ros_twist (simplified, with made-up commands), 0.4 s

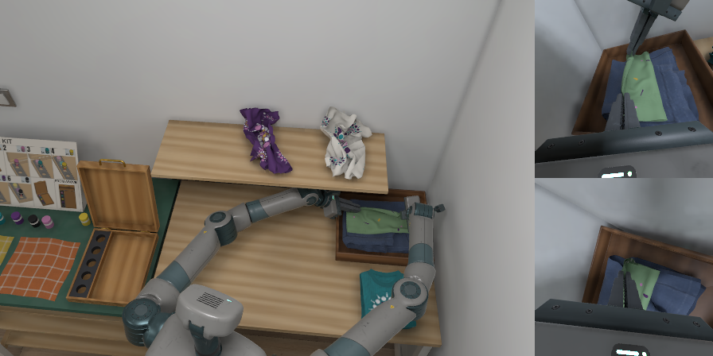R 933 -356 76, 56 18 -81, -70 -43 -57, 3. L 878 -173 82, 49 -64 -59, -85 -49 -18, 4. Base. Camera -306 -354 1637, 58 28 -76, 42 -91 -1

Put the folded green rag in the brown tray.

right_twist: {linear: {x: 0.014, y: 0.003, z: -0.008}, angular: {x: 0.30, y: 0.10, z: -0.41}}
right_gripper: {position: 0.000}
left_twist: {linear: {x: 0.016, y: 0.009, z: -0.004}, angular: {x: 0.16, y: -0.26, z: -0.33}}
left_gripper: {position: 0.000}
cmd_vel: {linear: {x: 0.000, y: 0.000}, angular: {z: 0.000}}
